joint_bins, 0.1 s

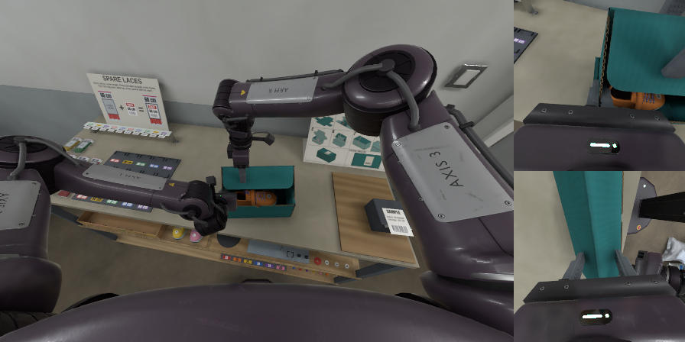R joints 108 -7 -120 67 -69 37 73, 499 48 1064, -16 0 -99, -99 -1 16, 57. L joints 86 39 -122 125 -45 -72 -21, 465 123 993, 78 2 -62, 3 -100 1, 2. Torso joints 846. Base. Head 0 52. Camera 131 2 1550, 61 0 -79, 0 -100 0

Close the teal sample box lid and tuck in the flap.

128 128 128 128 128 128 128 131 128 128 128 128 128 127 128 0 128 128 128 128 128 128
